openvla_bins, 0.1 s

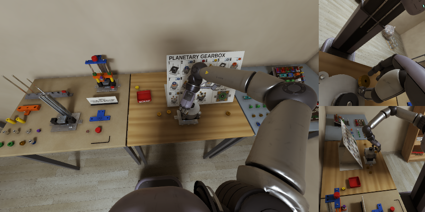R 131 26 626, 1 54 84, -49 73 -47, 17, tips 13 19 104, 12 60 105, 5 37 62, -8 34 55. Base. Camera 669, 0 -55 -83

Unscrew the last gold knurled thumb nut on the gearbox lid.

128 129 129 128 153 165 55 128 128 128 128 128 128 128 128 128 128 128 128 128 128 128
